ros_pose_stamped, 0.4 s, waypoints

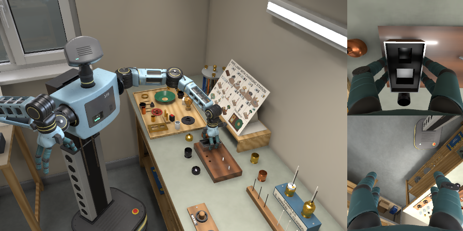R 269 -390 425, 0 0 -100, 0 100 0, 112, tips 19 -66 131, 19 66 131, -19 66 131, -19 -66 131. L 560 349 60, 0 1 -100, 77 -64 0, 57, tips 19 36 130, 19 -37 131, -19 -37 131, -19 36 131. Base. Camera 1021 -824 1175, -41 69 -59, 86 52 0
right_pose: {position: {x: 0.2693, y: -0.3904, z: 0.4246}, orientation: {x: 0.000, y: -1.000, z: -0.001, w: 0.000}}
right_gripper: {position: 0.1117}
right_thumb: {thumb_x: 0.0186, thumb_y: -0.0658, thumb_z: 0.1312}
right_index: {index_x: 0.0186, index_y: 0.0657, index_z: 0.1312}
right_middle: {middle_x: -0.0186, middle_y: 0.0657, middle_z: 0.1312}
right_ring: {ring_x: -0.0186, ring_y: -0.0657, ring_z: 0.1312}
left_pose: {position: {x: 0.5599, y: 0.3492, z: 0.0604}, orientation: {x: -0.905, y: -0.425, z: -0.002, w: 0.002}}
left_gripper: {position: 0.0570}
left_thumb: {thumb_x: 0.0186, thumb_y: 0.0361, thumb_z: 0.1305}
left_index: {index_x: 0.0186, index_y: -0.0371, index_z: 0.1309}
left_middle: {middle_x: -0.0186, middle_y: -0.0371, middle_z: 0.1309}
left_ring: {ring_x: -0.0186, ring_y: 0.0361, ring_z: 0.1308}
base: {forward: 0.0000, left: 0.0000, turn_left: 0.000}

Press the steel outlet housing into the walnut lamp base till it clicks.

right_pose: {position: {x: 0.2700, y: -0.3903, z: 0.4247}, orientation: {x: 0.000, y: -1.000, z: 0.000, w: 0.000}}
left_pose: {position: {x: 0.5597, y: 0.3490, z: 0.0467}, orientation: {x: -0.906, y: -0.424, z: 0.000, w: 0.002}}
left_gripper: {position: 0.0424}
left_thumb: {thumb_x: 0.0186, thumb_y: 0.0068, thumb_z: 0.1225}
left_index: {index_x: 0.0186, index_y: 0.0092, index_z: 0.1125}
left_middle: {middle_x: -0.0186, middle_y: 0.0093, middle_z: 0.1125}
left_ring: {ring_x: -0.0186, ring_y: -0.0098, ring_z: 0.1119}
base: {forward: -0.0001, left: 0.0002, turn_left: 0.000}
